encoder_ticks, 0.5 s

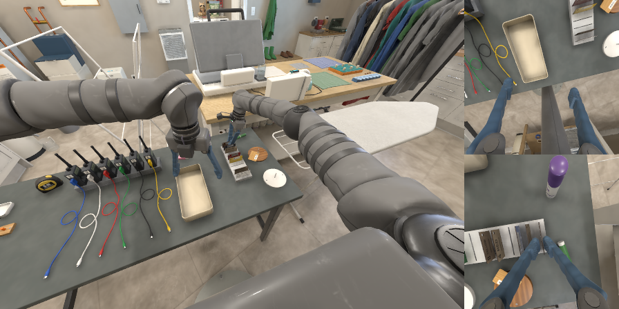R joints 82 20 -100 35 135 -86 125, 718 -235 45, 2 23 -97, 100 1 3, 8. L joints 104 16 -95 108 -109 103 -144, 415 -22 232, 0 0 -100, -39 -92 0, 124. Camera 96 -27 628, 65 -23 -72, -33 -94 0
2981,2281,911,2442,3578,1068,3469,8,3236,2227,970,3274,808,3216,412,124

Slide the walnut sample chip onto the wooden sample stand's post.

2977,2279,913,2435,3576,1071,3463,0,3236,2227,970,3274,808,3216,412,124
